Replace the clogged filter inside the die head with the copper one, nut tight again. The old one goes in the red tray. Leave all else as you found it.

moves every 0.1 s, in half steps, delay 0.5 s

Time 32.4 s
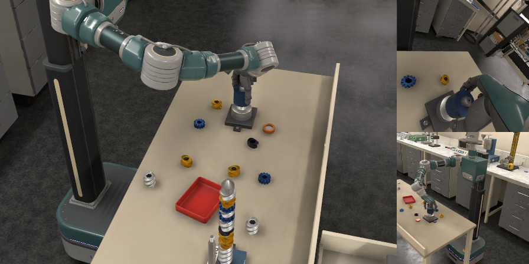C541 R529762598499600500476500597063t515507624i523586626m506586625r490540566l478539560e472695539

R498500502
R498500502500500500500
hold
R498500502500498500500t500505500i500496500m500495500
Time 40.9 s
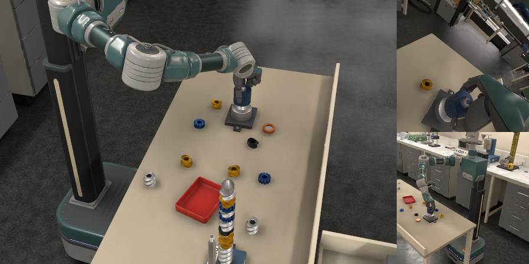C541 R529762598500600500531500595056t515511625i523583626m507582626r490540566l478539560e463688528

R498500500498442500500t501521497i499491499m500488498
R498500500496412501500i499490499m500489497r500500497
R498502502496396501500t500517497i499489499m500488497r500500497l501500498
R497502503498392500500r500500497l500500498
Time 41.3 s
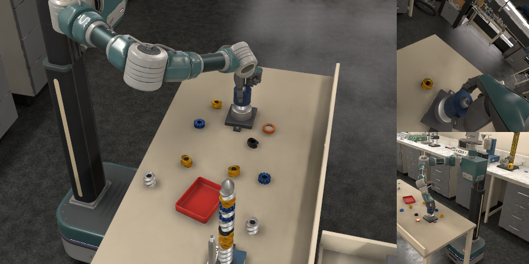C541 R529762598500600500526500596051t516513625i523579626m507579626r490540566l478539560e464689528

R496502501498392498500r500500497l500500498
R496502501496390499500t501518497r500500497l500500498
R498502498496390499500
R498502498496392499500i499491499m501490498r500501497l500501498
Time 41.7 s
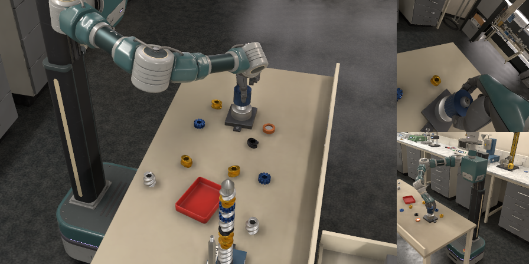C541 R529762598500600500488500599048t516516624i523580625m506579626r490540563l479540557e469693534

R498502498494392499500
R498502498494390499500
R500502498496390499500r499501499l500501499
R500502498497390497500
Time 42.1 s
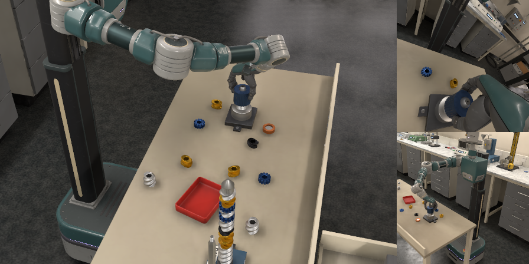C541 R529762599500600501422500563048t515515624i523578625m505578625r490540560l479540554e481695552

R500502498497390497500
R500502498497390497500r500502499l500500499
R500502498497392497500
R500500498497392497500
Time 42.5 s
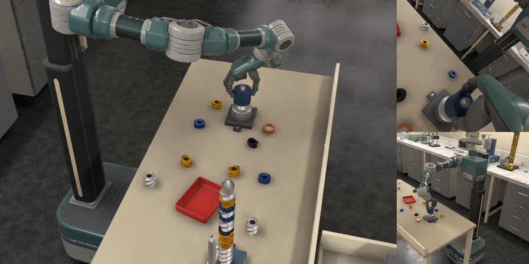C541 R529761599499600501400499491048t515515624i523578625m506577625r490541557l478541552e487693567

R500500500498392498500
R500500500500390498500e486452466
R500500500500390498500
R500500500500392498500e471482433
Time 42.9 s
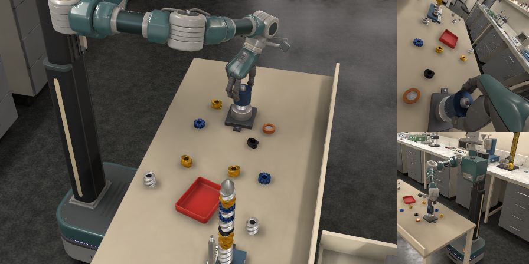C541 R529761598499600501435500424048t515515624i523578625m506577625r490542556l478542551e488687569

R500500502500392498500
R498498502500392498500
R498498502498392498500
R498498502498392498500
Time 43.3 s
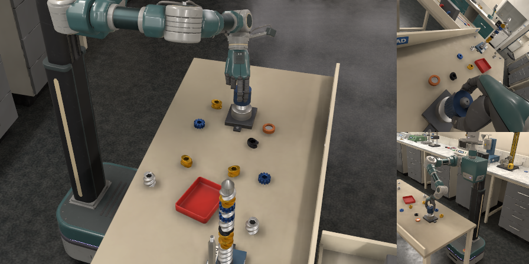C541 R529761598500600500506500400048t515514624i523578625m506577625r490543556l478542551e486678563

R498498502500392500500
R496496501500396500500
R498492500500432498500
R498488502502472498500e481494480
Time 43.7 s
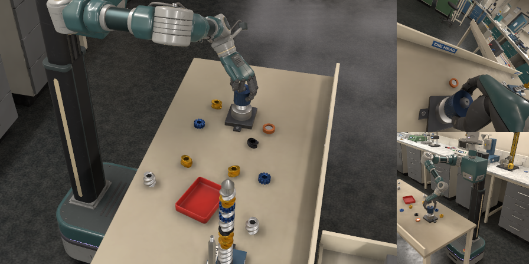C541 R529762598500600500574500433048t515514624i523578625m506577625r490543556l478542551e479673549

R499488504t499519497e492504490
Re494500493
hold
hold
